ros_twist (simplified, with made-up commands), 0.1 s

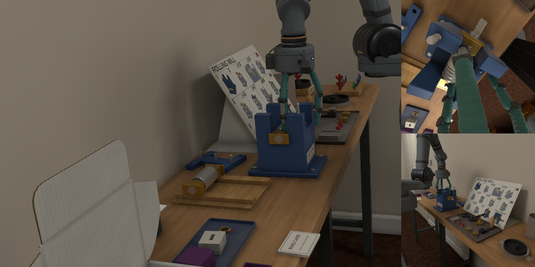R 413 101 128, 4 1 -100, -29 -96 -2, 93. Base. Camera 82 1393 511, 41 -87 -28, -91 -39 -12

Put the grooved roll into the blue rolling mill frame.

twist: {linear: {x: -0.006, y: -0.001, z: -0.011}, angular: {x: -0.06, y: 0.01, z: -0.02}}
gripper: {position: 0.102}
cmd_vel: {linear: {x: 0.000, y: 0.000}, angular: {z: 0.00}}
